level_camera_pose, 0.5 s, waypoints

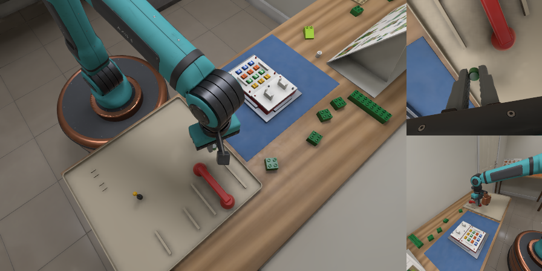R 11 578 240, 0 100 0, -91 0 -41, 15. Camera 646, -3 91 42, 100 3 0
R503645310500600500409500459015

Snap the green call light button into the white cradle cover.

R536636349500600500409500459000
